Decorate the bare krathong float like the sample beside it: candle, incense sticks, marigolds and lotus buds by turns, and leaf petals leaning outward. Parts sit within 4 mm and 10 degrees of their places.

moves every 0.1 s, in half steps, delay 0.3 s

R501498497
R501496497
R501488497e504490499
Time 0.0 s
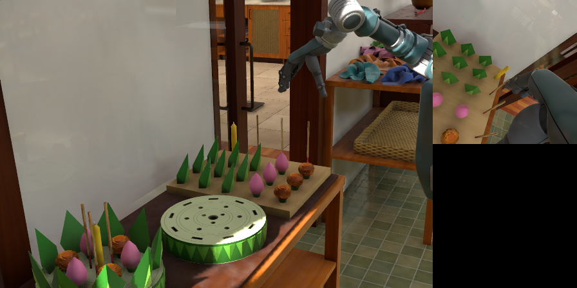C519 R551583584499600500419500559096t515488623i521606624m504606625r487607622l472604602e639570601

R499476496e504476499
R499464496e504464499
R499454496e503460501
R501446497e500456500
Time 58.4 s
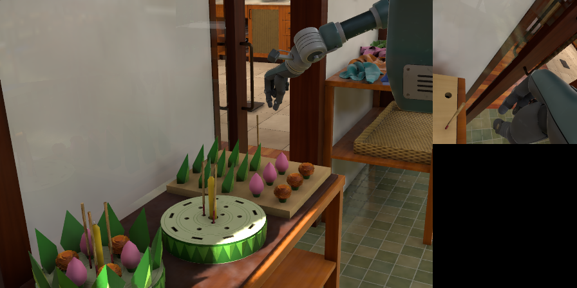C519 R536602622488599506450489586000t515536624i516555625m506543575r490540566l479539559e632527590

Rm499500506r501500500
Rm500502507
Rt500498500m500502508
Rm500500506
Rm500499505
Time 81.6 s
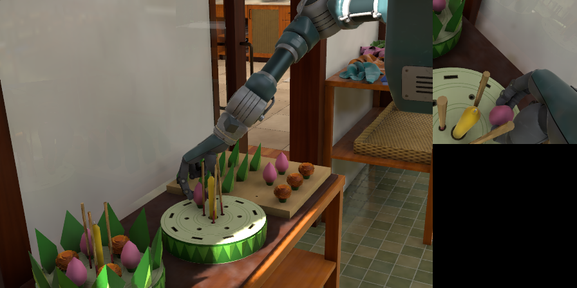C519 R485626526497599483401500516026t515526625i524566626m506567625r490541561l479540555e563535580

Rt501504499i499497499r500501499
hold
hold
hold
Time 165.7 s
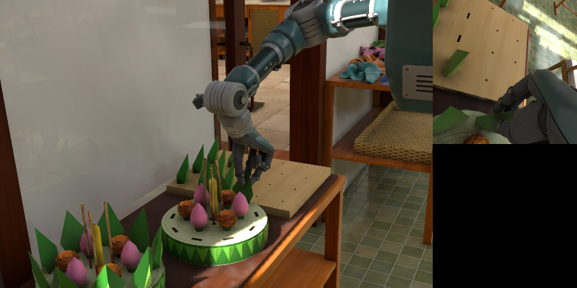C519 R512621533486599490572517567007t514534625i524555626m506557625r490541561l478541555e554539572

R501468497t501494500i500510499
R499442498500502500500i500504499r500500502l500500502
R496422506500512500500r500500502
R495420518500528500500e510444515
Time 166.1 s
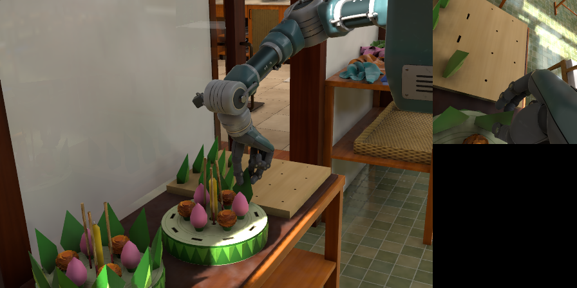C519 R512619533486599490572517567026t515526625i524567626m506566625r490540563l478540557e554537573

R493448535500552500500l501499501e512450514
R488480548499570498500e519480515
R485502555497580499500e521510514
R484510557498582501500e521516514
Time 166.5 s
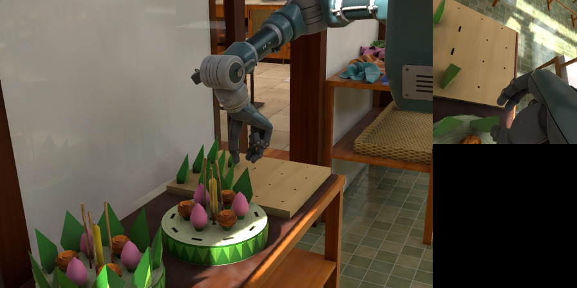C519 R511604536484598492581517556029t515525625i524569625m506569625r490540565l478540558e556527575

R485512555498580501500l500499501
R486512554498578501500
R487522551500574500500
R488534544500564500500
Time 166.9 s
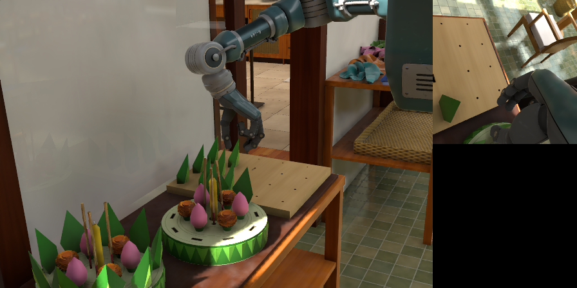C519 R507605549483599500598517502029t515525625i524569625m506569625r490540566l478540559e560530579

R492540524501540502500
R499540507
R501526497
hold
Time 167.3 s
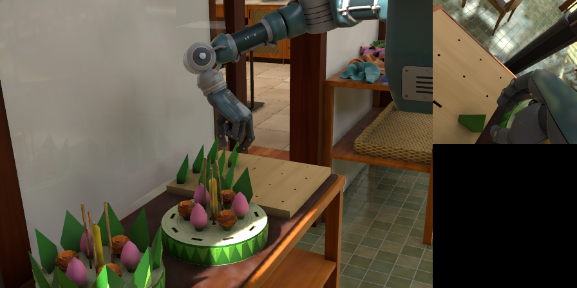C519 R504610559485599508587517454029t515525625i524569625m506569625r490540566l478539560e563535580

hold
hold
R502526499t500501500i500499500m500499500
R502552499t500508498i500498499m500497499l501501499
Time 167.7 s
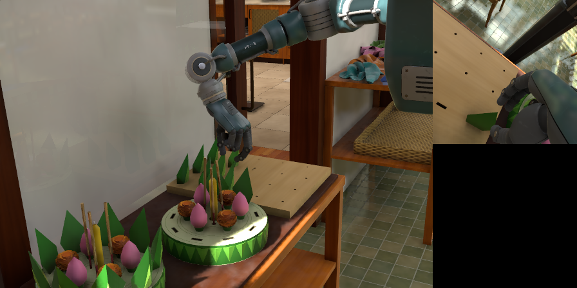C519 R504615560485598509586518452029t515525625i524569625m506569625r490540566l478539560e563536579

R502560499t500503500i500499500m500498500l501500500
R501548497500500500500t500504499m500499500
R501528497t501510498i499496500m500496499r500500498l500500498
Rt500499500i500498500m500499500r500500501l500501500
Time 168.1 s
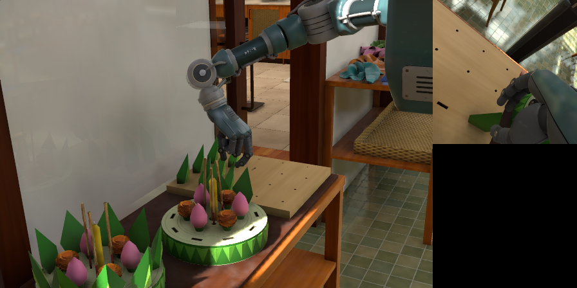C519 R504622560485598508586518452023t515529624i523567625m506567625r490540566l479539559e562541578

Rt500503500m500498500r501500500
Rt499494502m500501501r500500501l500500501
hold
Rt500500501i500499500m500498500
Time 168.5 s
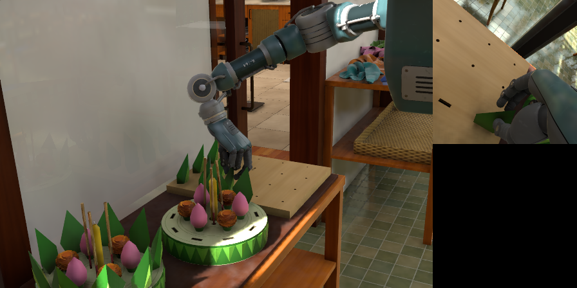C519 R504627560485598508586517452017t516533623i523565625m506564625r490540565l479539559e561543577

Rt500505500i500497501m500495500
Rt500506499
Rt500506499i500496500m500495500
Rt500505500i500494500m500495500
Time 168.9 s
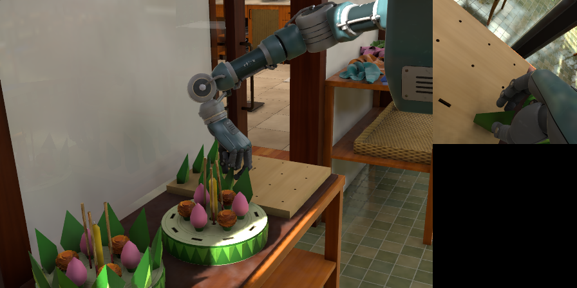C519 R504627560485598508586517452017t515532625i523565625m506563625r490540566l478539560e561543577

Rt500503500i500494499m500495500
Rt500503500i500494500m500495500
Rt500499500i500494500m500501500
Rt500501500i500499500m500499500
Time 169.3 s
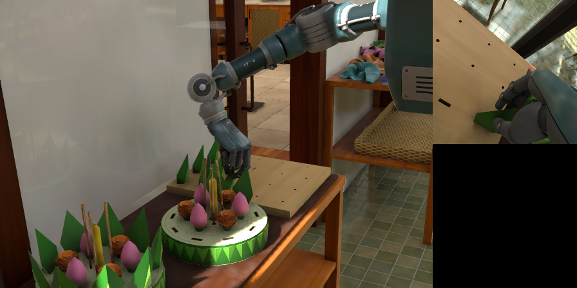C519 R504627560485598508586517452006t515537624i524559626m506558625r490540566l478539560e561543577

Rt500506498m500497499r500500499l501500499
R501496497r500500497l501500497
R501476497t501507498i499498499
R501450497t500505499r500500497
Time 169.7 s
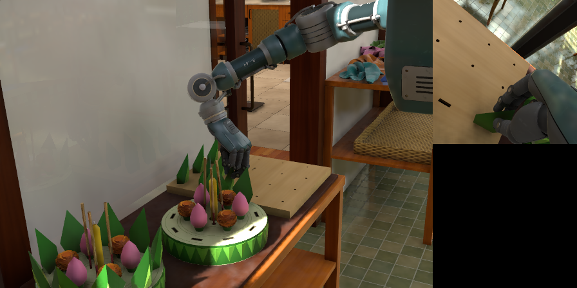C519 R504627560485598508586517452005t515536625i524556626m506556626r490540566l478539559e561543577

R501422497r500501498l500501498
R501402497m500496498
R500386491500502500500
R496380482500508500500
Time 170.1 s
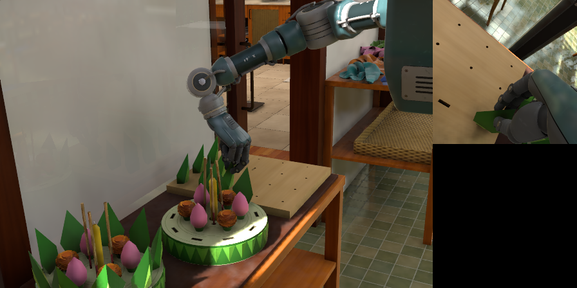C519 R504620560485598508586518452004t515537625i523557626m506556626r490540562l479539557e563538579

R489390456499522498500e494446501
R481404429499538498500e485454492
R473424404500550500500e478472487
R466440392500558500500
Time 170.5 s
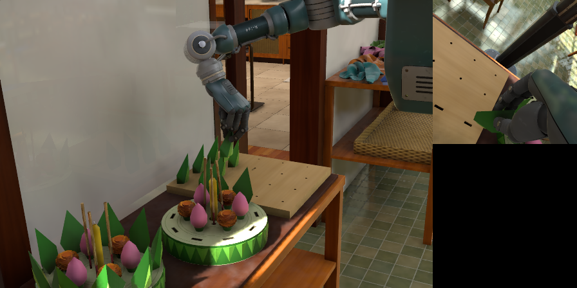C519 R504596558484598509584518448004t515537625i523557626m507555626r490541561l479540555e564526581

R467458384500562500500
R466466381500566500500
R467472380498566501500
R466478378498566501500
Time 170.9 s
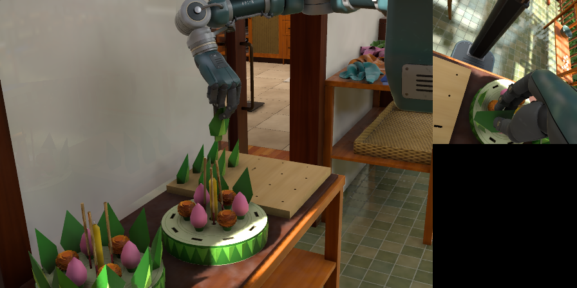C519 R497580535490598515555518418004t515537625i523557626m507555626r490541561l479540555e559521578

R464486377498568501500
R464498377500568500500
R464518382501566502500
R467540389499560503500
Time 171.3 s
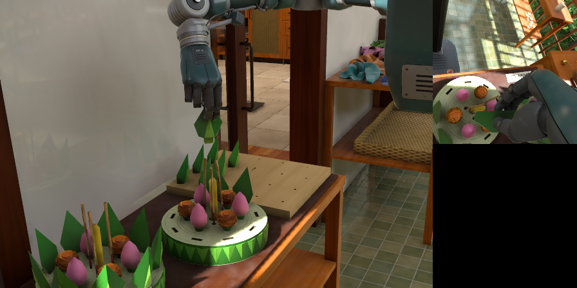C519 R491576513497598517516518403004t515537625i523557626m507555626r490541561l479540555e551518572

R476574420499544503500
R488604453501526502500e471536468
R496616482501512502500e481550480
R500610496e489556487
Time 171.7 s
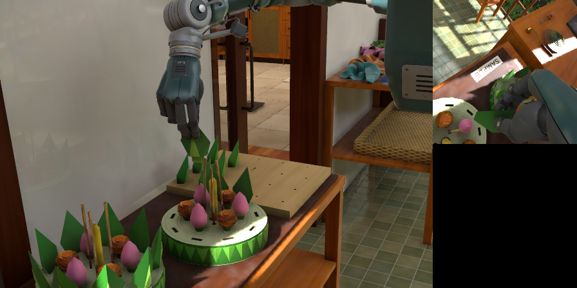C519 R484581490505598517472518406004t515537625i523557626m507555626r490541561l479540555e542516562

R502586499e493548490
R502558499
R501528497
R503512496500500500500
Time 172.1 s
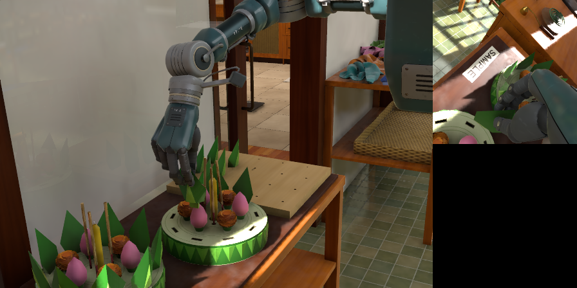C519 R483604486507598517464518408004t515537625i523557626m507555626r490541561l479540555e539526558

hold
hold
R502510499502492499500
R503522501503486496500
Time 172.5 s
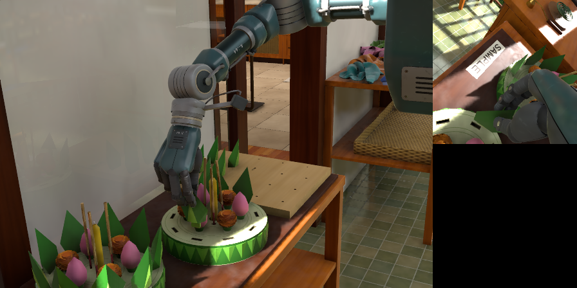C519 R483609486506598516464518408004t515537625i523557626m507555626r490541561l479540555e539528558

R502530499503488496500
R501530497m500498499r500501499
R501530497
R502528499
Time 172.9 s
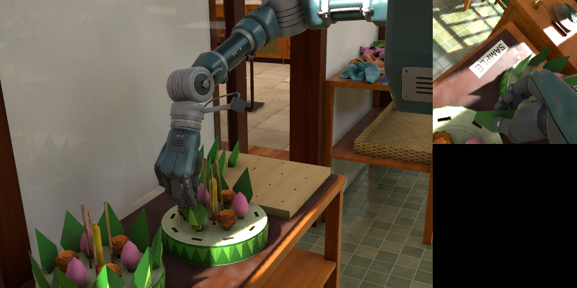C519 R483612486507598518470519406004t515537625i523557626m507555626r490541561l479540555e538532556

R502526499
R501522497
R501514497
hold
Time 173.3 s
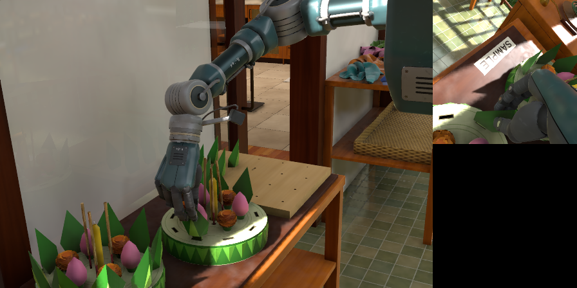C519 R483619486507598518471520406004t515538625i523557626m507556626r490541561l479540555e538536555

hold
R502502499t500504499
Rt500501500i500499500m500499500
Rt500499500i500501500m500501500
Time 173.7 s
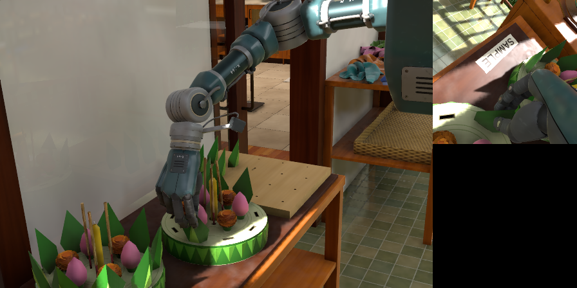C519 R483621486507598518471519406005t515536625i523557626m507556626r490541561l479540555e538537555

Rt500499500i500502500m500502500
R501500497t500498500i500502500m500502500
R501496497t500497500i500503500m500503500
Rt500494500i500505500m500506500r500500501l500500501
R501490497t500490500i500510500m500511500r500500502l500500502
R501468497i500508500m500509500
R501440497r500500502l500500502
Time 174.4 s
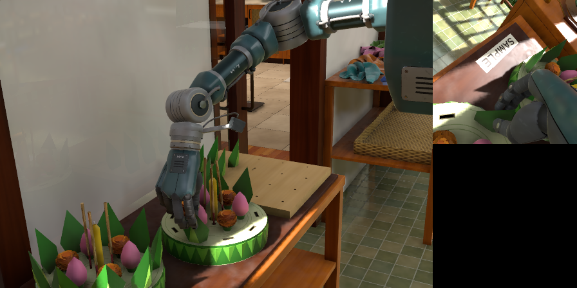C519 R483621486507598518471519406015t515532625i523562626m507561626r490541561l478540556e538537555

R501412497r500500502
R503392501
R504384513500494500500r500500502l500499501
R507394532500486500500r500499501
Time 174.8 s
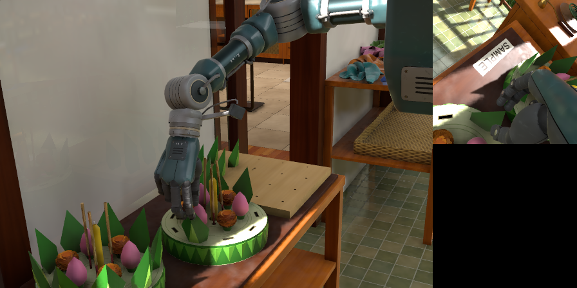C519 R483609486507598518471520406028t515525625i523568626m507569626r490541564l478540558e538530557

R514428569500472500500r500499501
R518462600499460498500r500499501l501500501
R522494616499454498500l501500501
R523512618500452500500
